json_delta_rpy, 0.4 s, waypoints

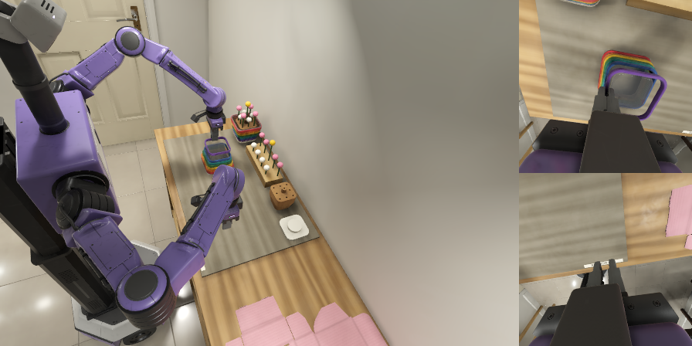R 412 -312 191, 0 0 -100, -11 -99 0, 14. L 567 149 127, 0 0 -100, -12 -99 0, 4. Base. Camera 184 -753 989, 40 54 -74, 87 -48 12

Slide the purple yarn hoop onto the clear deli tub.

{"right": {"position": {"x": -0.1, "y": 0.1, "z": 0.0}}, "left": {"position": {"x": -0.5, "y": 1.4, "z": -10.8}, "rotation": {"roll": -0.3, "pitch": -0.3, "yaw": 0.4}, "grip": 0.00}}
